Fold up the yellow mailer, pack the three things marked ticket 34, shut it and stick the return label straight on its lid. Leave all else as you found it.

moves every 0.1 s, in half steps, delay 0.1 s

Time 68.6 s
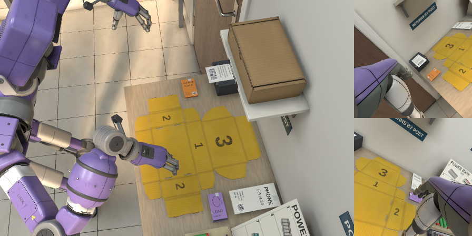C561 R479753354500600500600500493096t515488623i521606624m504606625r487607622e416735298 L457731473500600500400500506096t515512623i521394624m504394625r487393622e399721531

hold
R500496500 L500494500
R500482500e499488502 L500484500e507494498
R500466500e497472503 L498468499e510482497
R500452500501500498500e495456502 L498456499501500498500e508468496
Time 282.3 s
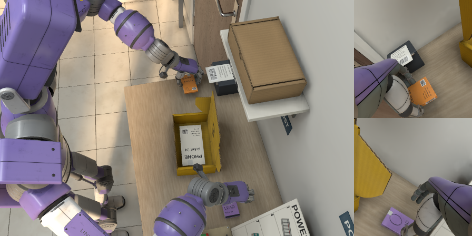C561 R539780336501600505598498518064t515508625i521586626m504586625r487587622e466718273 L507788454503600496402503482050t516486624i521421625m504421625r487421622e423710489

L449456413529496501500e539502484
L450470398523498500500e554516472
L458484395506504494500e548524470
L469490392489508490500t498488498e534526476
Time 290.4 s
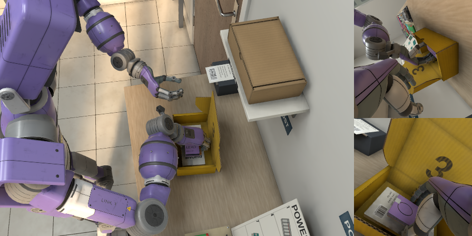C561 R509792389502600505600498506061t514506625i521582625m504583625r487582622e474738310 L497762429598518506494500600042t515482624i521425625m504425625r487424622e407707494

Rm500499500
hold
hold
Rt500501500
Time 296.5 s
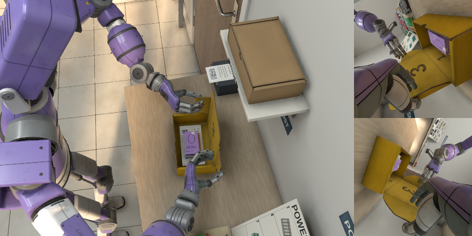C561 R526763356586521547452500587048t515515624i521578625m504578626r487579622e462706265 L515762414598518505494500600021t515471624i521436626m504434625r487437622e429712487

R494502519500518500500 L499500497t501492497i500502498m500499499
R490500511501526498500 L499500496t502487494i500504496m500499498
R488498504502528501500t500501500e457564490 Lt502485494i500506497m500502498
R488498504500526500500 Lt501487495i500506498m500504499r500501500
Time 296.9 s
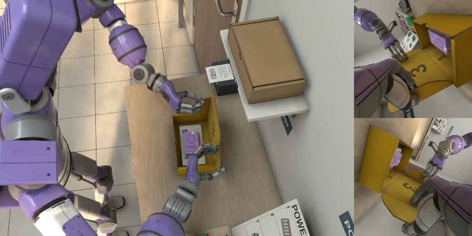C561 R527763360591521537462500593049t515514624i521578625m504578625r487579622e460714265 L515762413598518506494500600007t516462622i521442623m504438624r487440622e430712486

R492498506500524500500t500502500 Lt500492497
R493498508501528498500t500503500 Lt500493498i499506499r500502500
R490500509500532500500m500501500 Lt500492498i499507498m500502500r500502500
R488500511498534499500t500504500i500499500m500499500r500495500 Li499508498m500502500r500502500
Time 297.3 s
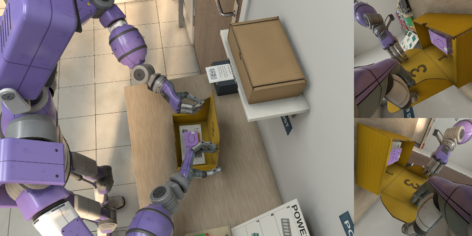C561 R525763361596521520480499598050t515513624i521578625m504578625r487579622e457719266 L515762413598518506494500600000t516457620i521443623m504442623r487441622e430712486

R483500511498528499500t500512498i500494499m500497499r500493500 Lt501490497m500503500r500502500
R481498513500518500500t501520497i499490499m500494499 Lt501489496i500509497r500502500
R480494514500508500500t501522496i499489499m500494499 Li500510497m500503500r500503500
R482494517t501520496i500490499m500493499 Lt501488495m500503499
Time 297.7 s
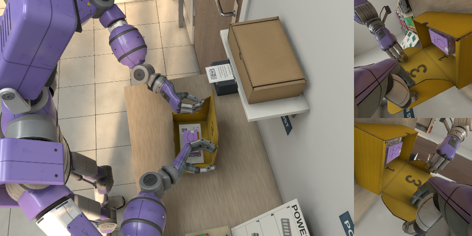C561 R522763362598521502498500600040t515519624i521573625m504575625r487573622e461722270 L515762413598518506494500600000t516457622i520444624m504443624r487444622e430712486

R486494516500500500500t500517496i500492498m500493499r500496499 L499500497i499511496
R489498513t500512497i500493498m500493499 Lt501487495i499512496m500503499r500501500
R492498510500496500500t500510498i500495499m500494500r500497499
R493500508t500504499i500498500
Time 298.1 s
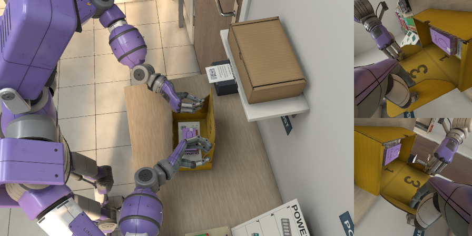C561 R519762364598521500500500600013t516537621i521561623m504567623r487570621e461723271 L515762413598518506494500600000t516458622i520444625m504444624r487446622e430712486

R496500505501494498500t500506498i500498500m500497500r500499500
R497500503501494496500t500503499i500500501m500499500
Rt501506498i500498500m500499500r500499500
R497498501501496496500t500503499i500501500m500501500
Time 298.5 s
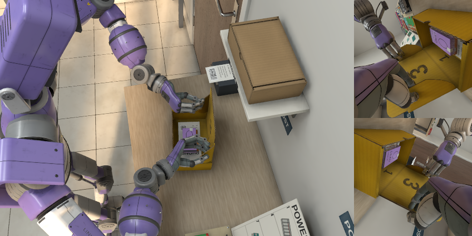C561 R518762365598520504496500600007t516538621i521558623m504563624r487569621e461723271 L515762413598518506494500600000t516458622i520445625m504444624r487446622e430712486

R500498500t501506498i500499499m500499500r500499500
R500500500501498496500t501507498i500499500r500499500e502496501
Rt501510497i500495499m500496499r500499500
Rm500496499r500499500
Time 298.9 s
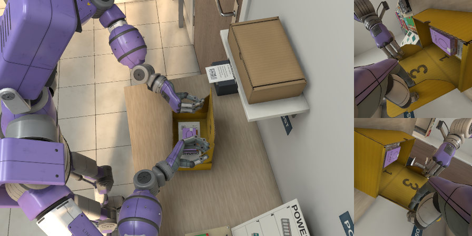C561 R518762365598518505495500600006t516539621i521558622m504562624r487568621e461723270 L515762413598518506494500600000t516458622i520445625m504444624r487446622e430712486

Ri500495499r500499500
Rt500509497i500495499m500497500
Rt501510497i500494499r500499500
Rm500497500
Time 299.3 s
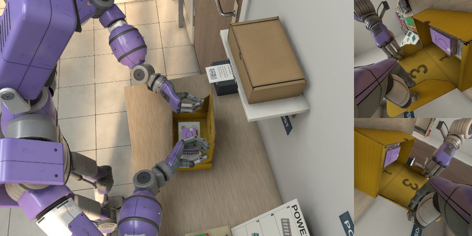C561 R518762365598518506494500600003t516540621i521556623m504559624r487567621e461723270 L515762413598518506494500600000t516458622i520445625m504444624r487446622e430712486

Rt501512496i499494498m500496499r500499500
Ri499493498
Rm500496499r500499500
Rt501513495i500492497
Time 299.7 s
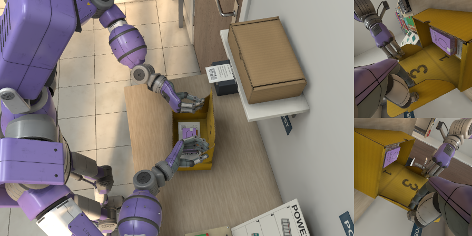C561 R518762365598518506494500600002t516541622i520556624m504559624r487566621e461723270 L515762413598518506494500600000t516458622i520445625m504444624r487446622e430712486

Rm500495499r500499500
R499500502500504500500i500492497 L498500499500502500500
R499502504500506500500t501514495r500499500 L499502502500504500500t501485494i500512494r500502500
R496504507500508500500 L499502502500506500500
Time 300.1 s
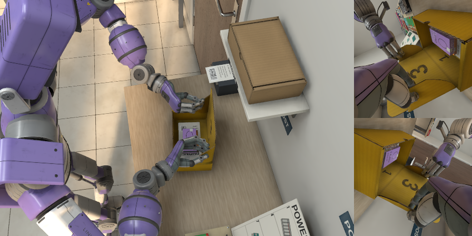C561 R518762365598518504496500600001t516541622i521555624m504558625r487565621e461723270 L515762413598518505495500600000t516458622i520445625m504444624r487446622e430712486

R495504509500508500500 L499504504500506500500
R495504513 L499504504
R499504516i499491497m501495498r500499500 L500502506500504500500
R501502517t502514495 L500502506500504500500
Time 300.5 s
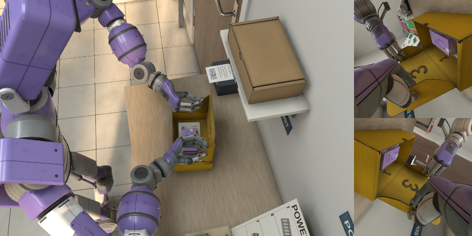C561 R517762367598517500500500600000t516542622i521555624m504557625r487564621e462725273 L515762414598517502498500600000t516457622i521444624m504444624r487448622e428712487

R502502513i500490496 L500502506
R503502510i500490496r500499500
Rm500496498
Ri499489496
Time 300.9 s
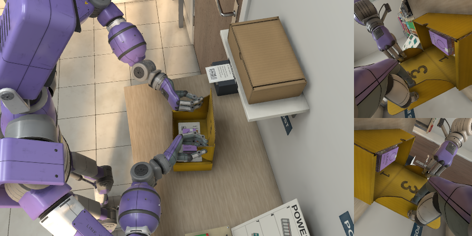C561 R517762369599517500500500600000t516543622i521555624m504556624r488563621e463726275 L514762415599517500500500600000t516457622i521445624m504444624r487448622e427712487

hold
R497504501 L497504501
R489508501499500497500 L489508501
R477512499498498493500 L477512500501498498500
R465522498496498488500 L464520500501498496500
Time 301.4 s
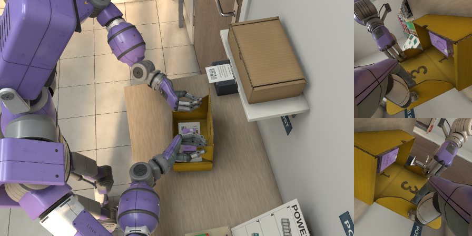C561 R515763369599516500500500600000t516543622i521555625m504556624r488562621e463727275 L513762415599517500499500600000t516457622i521445624m504444624r487448622e427712487

R456528498495498484500 L459528503500500494500
R454536499494500481500 L457536502499500489500
R458542500494500479500t503514494m500497499r500499500e485536514 L461542503500500487500i499514495m500502500
R462548500495500477500e487536519 L465548503501500485500
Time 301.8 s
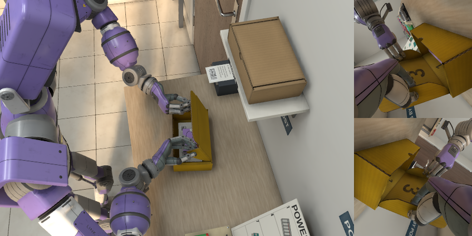C561 R507768369600504501499504600000t515542622i521555625m504555624r488562621e459732275 L505768415599511501499500600000t516457622i521444624m504445624r487448622e423715488

R468546500495498477500 L472548503501500485500r500501499
R477540500495498484500 L478542501500500487500
R485530501496498488500t503515494i499488495r500499500 L487532502501500492500e508520488
R491514501 L494518500
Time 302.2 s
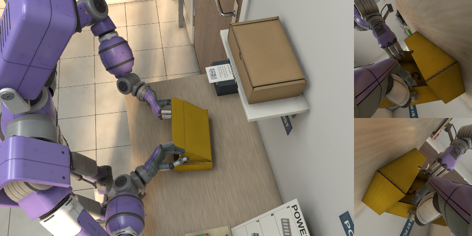C561 R502775368599489502499506600000t516542622i521555625m504555624r488561621e456739279 L499776415600501501499500600000t516458622i522444625m504445624r487448622e422722486

R496506501
L500504500500500500500
hold
Lt503485494i498515493m501500500
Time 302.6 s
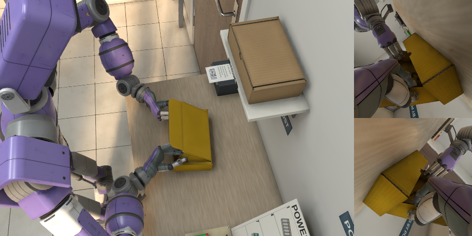C561 R501776368599488502499507600000t516542622i519555625m504555624r488561621e456740279 L499777415600499501499500600000t516458622i522444625m504445624r487448621e423723485

Rt503521490i500484493m500496499r500499500 L500502500t502489496i499511496
Rt505531482i500478489m500493498r500497499 Lt500497499i500503499m500501500r500501500
Rt505532480i500477488m500493497 Lt500501500i501499500m499500500r500499500
Rt505533481i500476488m501492497r500497499 Lt500501500i500498500m499499500r500498500
Rt505532481 Lt500501500i500498500m500497500r500497500
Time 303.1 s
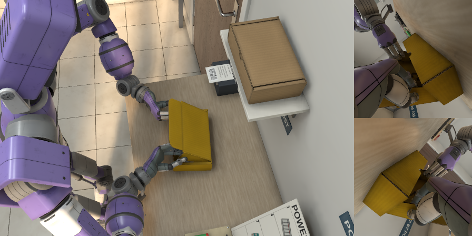C561 R501776368599488502499507600000t517543622i521555625m504554624r488558620e456740279 L499777415600500501499500600001t515460623i522443625m504445625r487448622e423723485

Lt500502500i500498500m500497500r500497500
Rr500499500 Lt500507500i500494500m500493500r500492500
Lt500511501i500493500m500492500r500491500
Lr500491500
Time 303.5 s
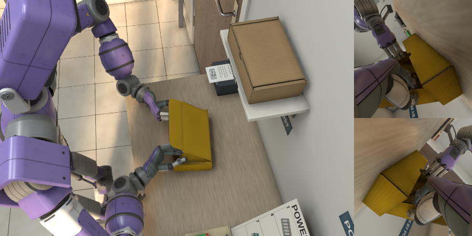C561 R501776368599488502499507600000t517543622i521555625m505554624r488556620e456740279 L499777415600500501499500600010t515464623i522439625m504440625r487441621e423723485

Li499497500m500497501
hold
hold
Ri498475487r500499500 L497500501t500502501i500498500m500498500r500497500
L485500501
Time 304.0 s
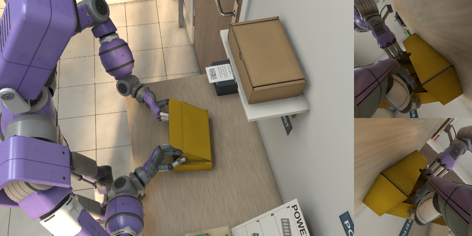C561 R501776368599488502499507600000t517543622i521555625m505554624r488556620e456740279 L499777415600500501499500600022t515472624i521434625m504435626r487434622e423723485

L467500504
L441496512501498503500
Rr501499500 L430488525502494505500t500501500i500499500m500499500
L459466552502484513500
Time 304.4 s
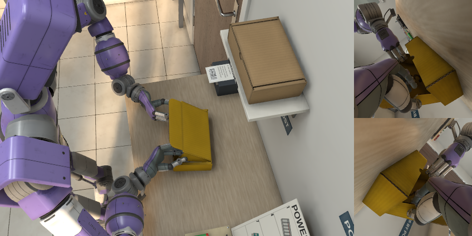C561 R501776368599488502498507600000t517543622i521555625m505554624r488555620e456740279 L492777416600501501499500600025t515473625i521433625m504433625r487432622e419722487

L499444571501476522500
L528434567497474527500
L534436550495474528500
L538440530490474528500e490458511
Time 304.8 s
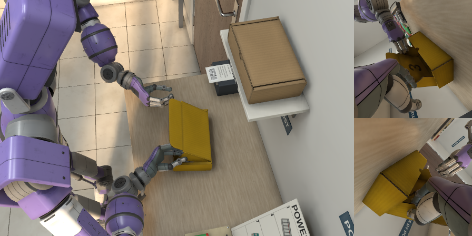C561 R501776368599488502499507600000t517543622i521555625m505554624r489554620e456740279 L489768429598514516484498599027t515474625i521432625m504432625r487432622e406712494

L538444517486474529500e509464505
L541448510483476530500
L540448507483476530500
L539450503485478531500
